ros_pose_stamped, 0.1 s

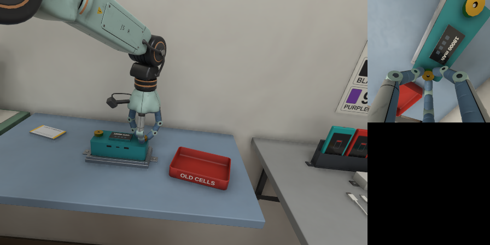R 536 -277 931, 0 0 -100, 100 -5 0, 19, tips 0 -19 146, 15 9 146, -15 8 146. Camera -53 -348 1275, 90 -7 -44, -2 -99 12
pose: {position: {x: 0.5357, y: -0.2771, z: 0.9312}, orientation: {x: 0.724, y: 0.690, z: 0.001, w: 0.001}}
gripper: {position: 0.0195}
thumb: {thumb_x: 0.0000, thumb_y: -0.0187, thumb_z: 0.1456}
index: {index_x: 0.0150, index_y: 0.0089, index_z: 0.1456}
middle: {middle_x: -0.0149, middle_y: 0.0082, middle_z: 0.1458}

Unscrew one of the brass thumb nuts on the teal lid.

pose: {position: {x: 0.5359, y: -0.2766, z: 0.9312}, orientation: {x: 0.528, y: 0.849, z: 0.001, w: 0.001}}
gripper: {position: 0.0045}
thumb: {thumb_x: 0.0000, thumb_y: -0.0084, thumb_z: 0.1408}
index: {index_x: 0.0029, index_y: 0.0006, index_z: 0.1388}
middle: {middle_x: -0.0029, middle_y: 0.0004, middle_z: 0.1389}
